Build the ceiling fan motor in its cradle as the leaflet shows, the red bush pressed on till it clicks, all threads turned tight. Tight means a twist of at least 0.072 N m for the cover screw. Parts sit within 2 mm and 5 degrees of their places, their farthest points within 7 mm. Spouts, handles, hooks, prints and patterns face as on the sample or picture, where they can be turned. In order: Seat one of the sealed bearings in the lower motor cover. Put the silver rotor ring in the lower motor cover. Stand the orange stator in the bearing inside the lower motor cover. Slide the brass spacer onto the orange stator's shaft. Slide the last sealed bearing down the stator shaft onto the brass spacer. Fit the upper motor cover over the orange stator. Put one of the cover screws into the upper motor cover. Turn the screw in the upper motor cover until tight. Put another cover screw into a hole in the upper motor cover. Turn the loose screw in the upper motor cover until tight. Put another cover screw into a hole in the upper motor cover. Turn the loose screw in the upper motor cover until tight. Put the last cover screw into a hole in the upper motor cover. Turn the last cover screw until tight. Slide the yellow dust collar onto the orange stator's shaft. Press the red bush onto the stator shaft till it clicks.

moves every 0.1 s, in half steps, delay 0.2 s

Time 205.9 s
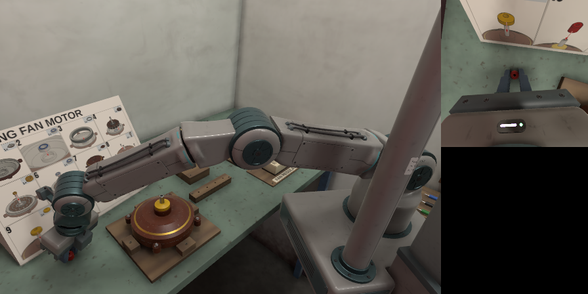C530 R415647365467593514540501592018e518567372

R529440513
R550426523
R570426530501500499500
R582434536
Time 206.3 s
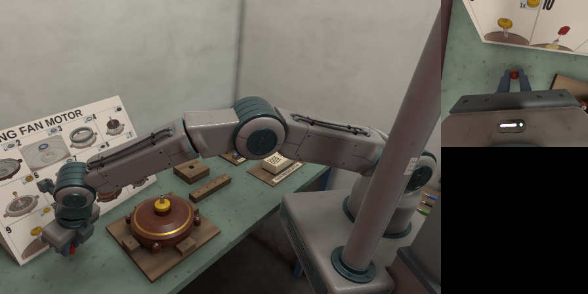C530 R419638367467593514540501592018e522553373

R589442540
R592448542
R596452544
R596454544
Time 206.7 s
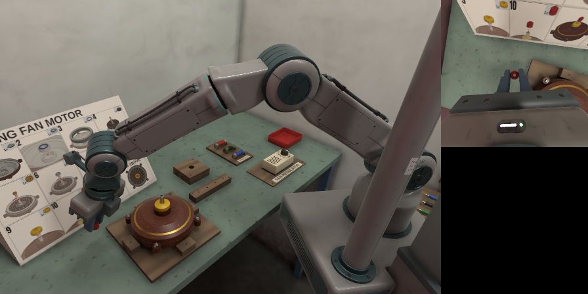C530 R436625374467593514540500592018e535530376

R595454545
R590456544
R583458540
R567466530
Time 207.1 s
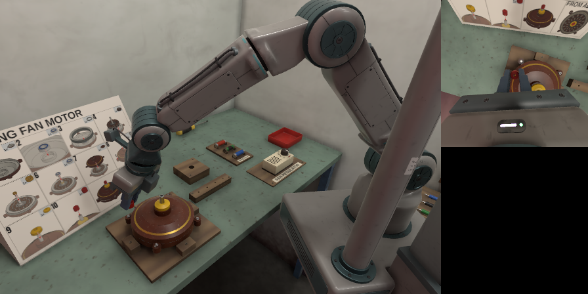C530 R455616383467593514540501592018e551514381

R547478520
R527490512
hold
R501498501
